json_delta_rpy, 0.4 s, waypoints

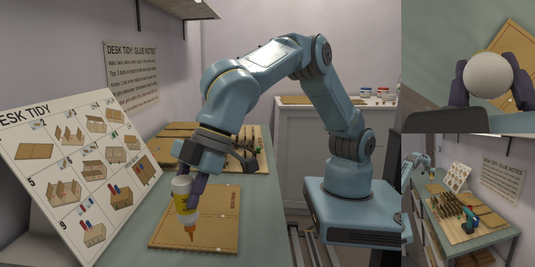R 480 563 976, 30 32 -90, 73 -69 0, 37. Base. Camera 381 976 1205, 18 -95 -26, -98 -18 -3

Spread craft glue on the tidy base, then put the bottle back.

{"arm": {"position": {"x": 43.5, "y": 1.0, "z": -5.7}, "grip": 0.46}, "base": {"forward": 0.1, "left": 0.1, "turn_left": 0.0}}
